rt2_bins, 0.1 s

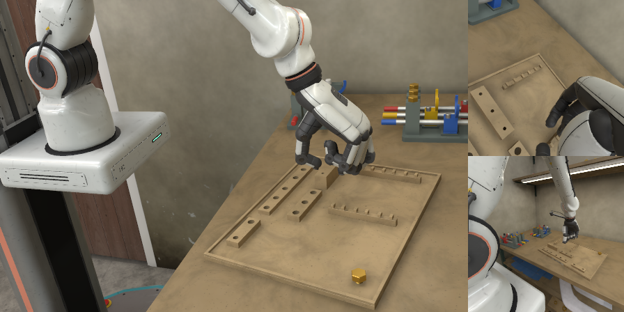R 616 6 76, -26 -3 -97, 96 13 -26, 16, tips 24 41 154, 24 93 156, 9 62 105, -14 57 94, -30 55 84. Base. Camera 798 -847 541, -36 83 -42, 93 34 -13

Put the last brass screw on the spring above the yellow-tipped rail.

0 132 117 127 129 126 142 226 128 128 128 128 128 128 128 128 128 128 128 128 128 128 128 128 128 128
